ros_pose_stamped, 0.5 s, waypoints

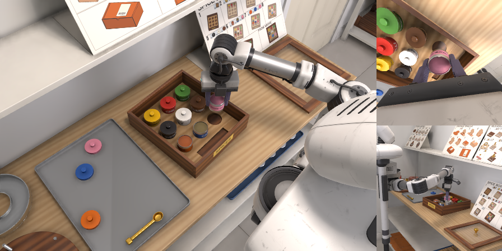R 609 -226 115, 0 1 -100, -71 -71 -1, 48. Base. Camera 205 351 967, 39 -42 -82, -73 -68 1
pose: {position: {x: 0.6091, y: -0.2257, z: 0.1146}, orientation: {x: -0.924, y: 0.382, z: 0.000, w: 0.005}}
gripper: {position: 0.0482}
base: {forward: 0.0000, left: 0.0000, turn_left: 0.000}

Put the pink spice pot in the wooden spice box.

pose: {position: {x: 0.6096, y: -0.2263, z: 0.0621}, orientation: {x: -0.925, y: 0.381, z: 0.000, w: 0.006}}
gripper: {position: 0.0383}
base: {forward: 0.0000, left: -0.0001, turn_left: 0.000}
